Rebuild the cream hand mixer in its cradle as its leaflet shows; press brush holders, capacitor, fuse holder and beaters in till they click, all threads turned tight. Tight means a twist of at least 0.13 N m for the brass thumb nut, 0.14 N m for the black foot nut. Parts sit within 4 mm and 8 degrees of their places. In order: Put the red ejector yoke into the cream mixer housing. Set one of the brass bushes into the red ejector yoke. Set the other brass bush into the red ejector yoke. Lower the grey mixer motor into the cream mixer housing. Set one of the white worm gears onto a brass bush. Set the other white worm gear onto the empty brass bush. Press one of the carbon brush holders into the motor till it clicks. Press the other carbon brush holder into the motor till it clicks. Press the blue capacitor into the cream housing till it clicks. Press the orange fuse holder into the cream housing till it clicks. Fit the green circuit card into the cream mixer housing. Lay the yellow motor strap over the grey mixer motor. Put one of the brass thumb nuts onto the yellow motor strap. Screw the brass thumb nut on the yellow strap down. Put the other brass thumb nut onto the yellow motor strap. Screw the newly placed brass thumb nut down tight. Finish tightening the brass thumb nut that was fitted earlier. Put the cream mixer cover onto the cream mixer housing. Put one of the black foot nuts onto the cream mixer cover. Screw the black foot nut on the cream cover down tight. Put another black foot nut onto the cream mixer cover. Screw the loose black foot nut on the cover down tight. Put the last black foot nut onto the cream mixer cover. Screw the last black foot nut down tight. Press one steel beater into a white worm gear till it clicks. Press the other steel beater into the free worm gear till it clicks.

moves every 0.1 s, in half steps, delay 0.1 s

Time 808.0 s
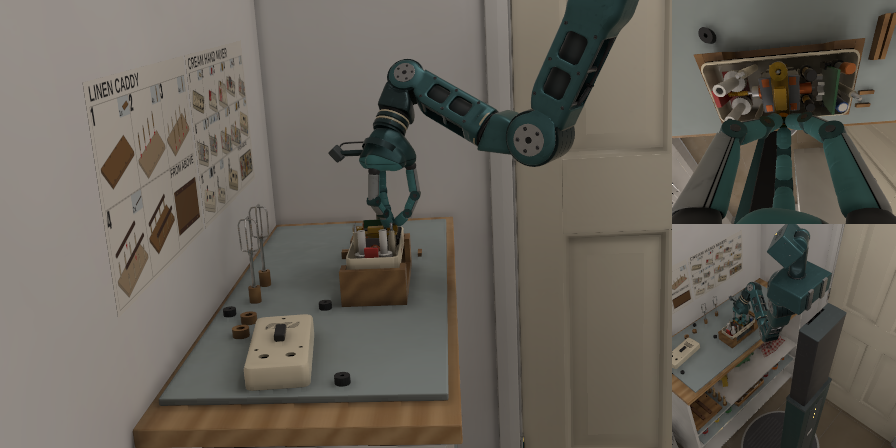C515 R517599628500600500573500569007t500489652i510506652m489506653e580564602

R500510498500624498500i501501500
R498506498500624500500
R498500498502570502500m501500500
R498494500502476502500
R500492502500408500500i500500501
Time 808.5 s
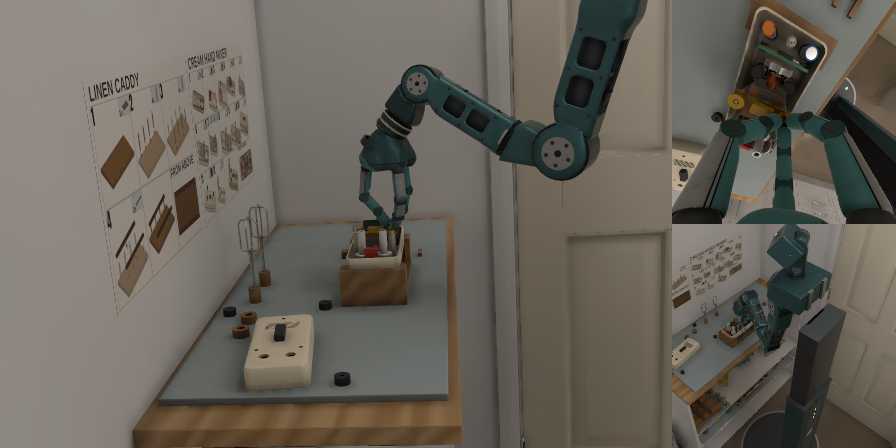C515 R518599627501600499598499480007t500488652i511506652m490506653e587567593

R500494502500382500500
R498502502500378502500
R498510502500380502500i499500500
R498512502498434500500
R498512500498528500500
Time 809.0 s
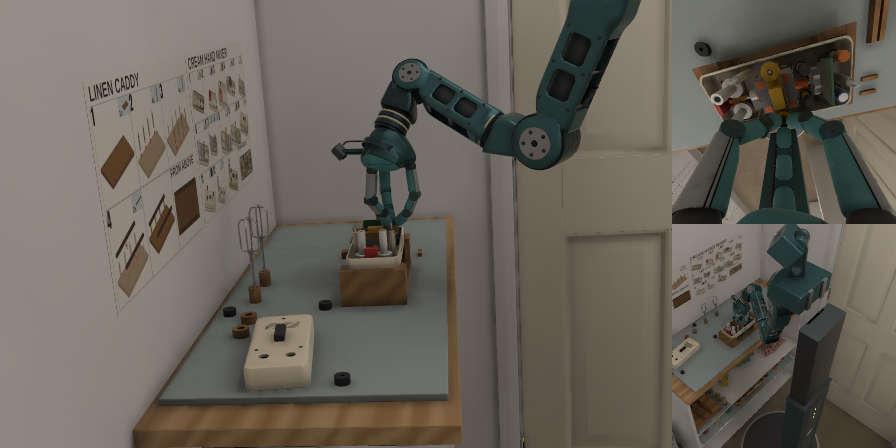C515 R518599627500600501570500571007t500488652i510506653m490506653e580564602

R500514498500596500500
R500512498500620500500
R498510498500624498500t500501500m499500500
R498506498500624498500
R498500500502570502500
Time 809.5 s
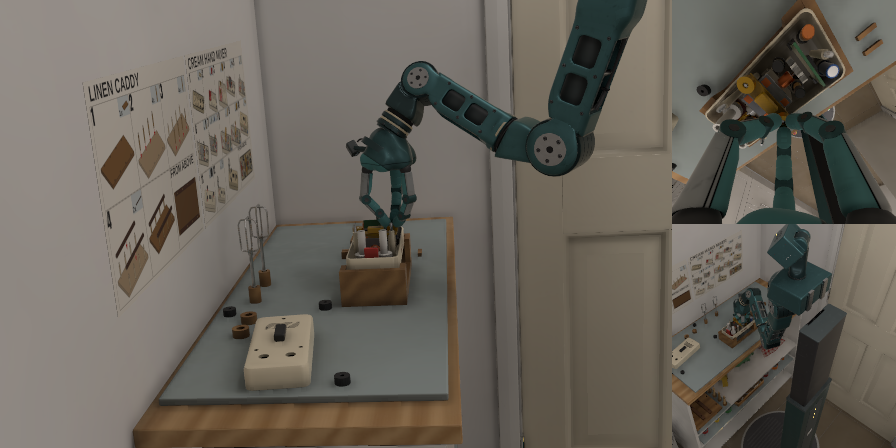C515 R518599627501600500600499510007t500488652i510506652m490506652e585567596

R498494500502476502500t500500501
R500492500500408500500
R500496502500382500500
R498498502500406502500
R498498502500454502500t500500499
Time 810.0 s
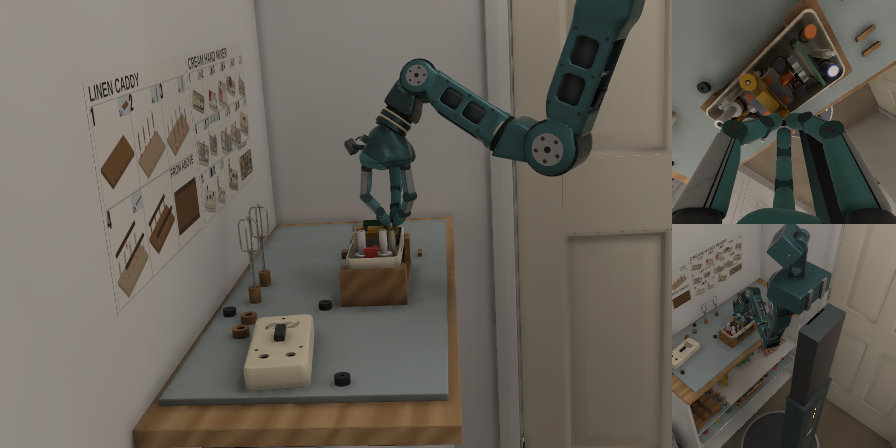C515 R518598627501600500594499534008t500488653i510506653m489506652e583566598

R498500500500488502500
hold
hold
R502506500500452498500
R500512500500418498500
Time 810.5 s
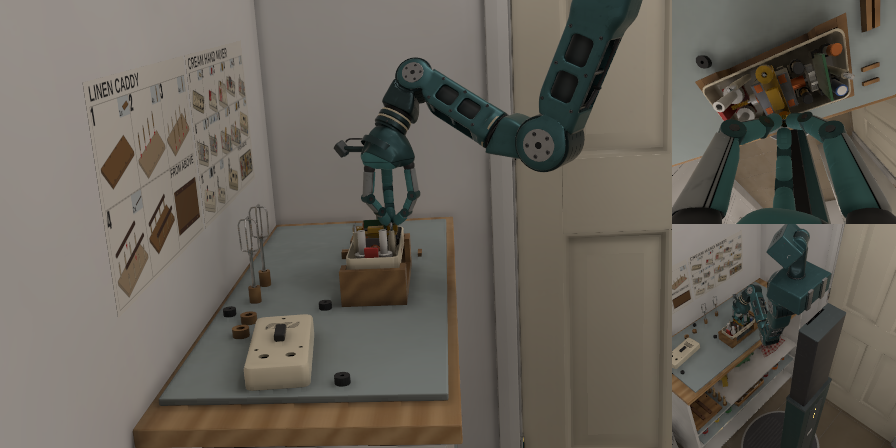C515 R517598627499600500585500553007t500488652i510506653m489506652e582565600

R498512502498480500500
R498514500498568500500
R500514496500614498500i502501501m501499500
R501512494500622500500
R500508496500624500500t500500501i503502502
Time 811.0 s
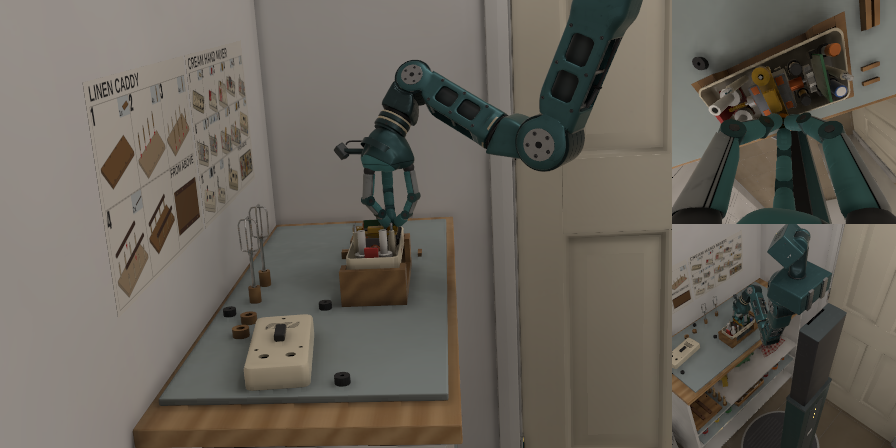C515 R517599628500600501591499542006t500488652i509505652m489507652e583565599

R498504498500608500500
R498498498500524502500
R500494498500434502500
R500494500500390500500
R498498502500380500500
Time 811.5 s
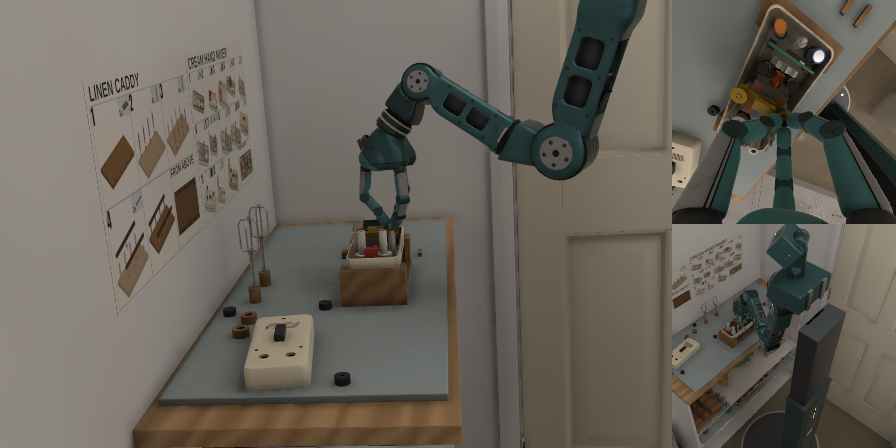C515 R518599627501600500600499501007t500488653i511506653m490506652e586567595

R498506502498380500500i499500499
R498510502498396502500
R498510500498478502500
R500514498500568500500t500500499
R500514498500612498500
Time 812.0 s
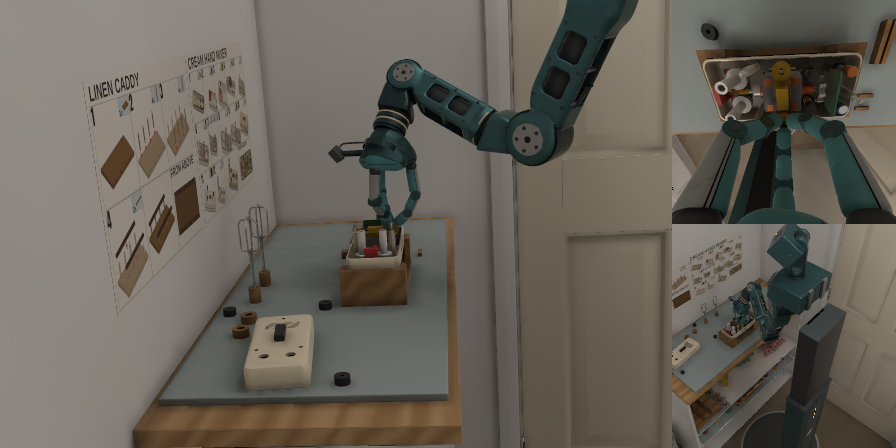C515 R517599627500600500567500574007t500488653i510506652m489506652e579563602

R500512498500622498500
R500508498500624500500m500500501
R498504500500608502500
R498498500500524502500t500504498i495497498m504498498
R498492500500434500500t500507497i491495495m508495495
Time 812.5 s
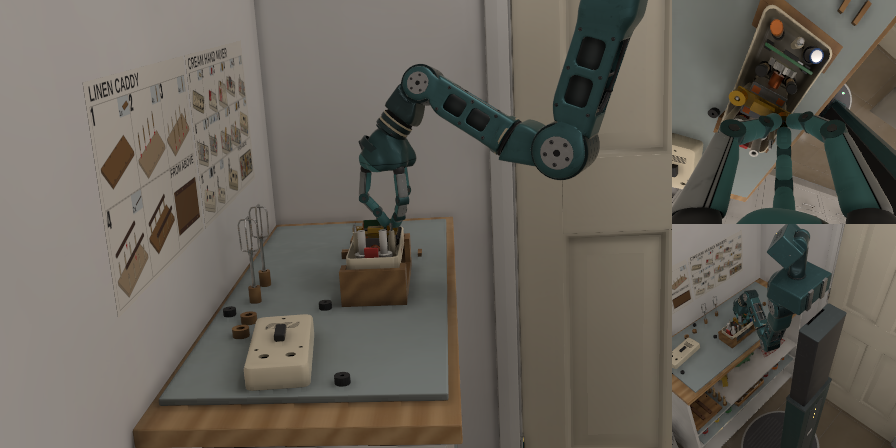C515 R518599627501600499598499481007t500488652i511506652m490506652e587567593

R498494502502390500500t500507497
R498498502500380502500t500498502i501500501m497502502
R500506500500380502500i503502502
R498510500498396502500
R498512500498478500500
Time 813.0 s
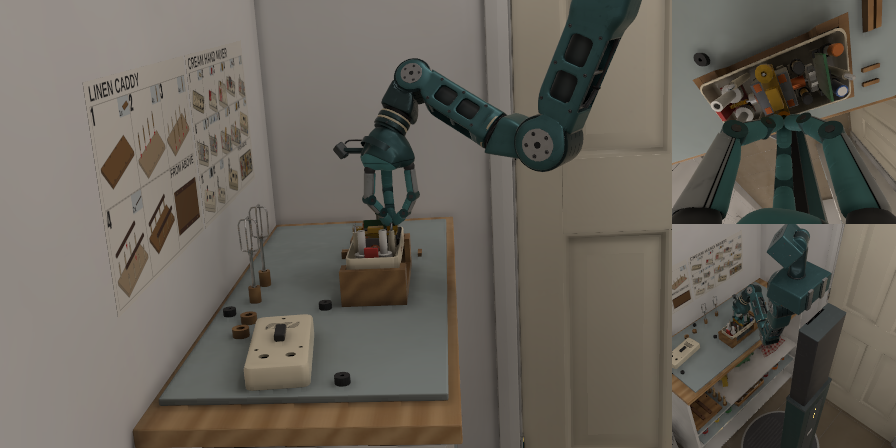C515 R517599627500600501578500563003t500490652i508505651m492505651e581564601

R500516500500568498500t500499500m497502502
R500516500500614498500i503502502
R500514498500624500500
R500512498500624500500i504502503m496502503
R500506500500606500500
